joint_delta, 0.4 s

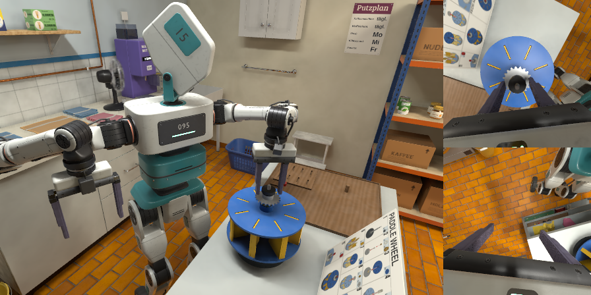R joints 109 84 -83 120 -75 110 -140, 328 -383 260, 0 0 -100, 0 100 0, 128. L joints 100 28 -81 86 98 -105 -154, 490 131 260, 0 1 -100, -56 -83 0, 65. Torso joints 385. Base. Camera 974 -443 768, -72 54 -44, 59 80 3

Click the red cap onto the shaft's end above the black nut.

R500501500501499499499500 L519496496489515493491500 B500500500
